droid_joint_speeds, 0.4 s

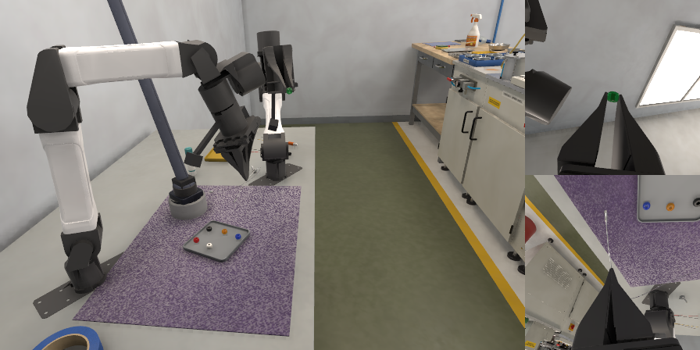R joints 63 6 86 67 88 -47, 242 4 176, 13 33 -94, -92 -31 -23, 0. L joints 48 -64 142 0 102 -3, 259 135 330, 80 -58 19, 58 81 1, 13. Camera 718 -417 487, -64 63 -44, 73 68 -7

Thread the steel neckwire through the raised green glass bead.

[0.24, -0.14, -0.52, 0.13, -0.02, 1.14, 1.00, 0.00, 0.00, 0.00, 0.00, 0.00, 0.00, 0.87]
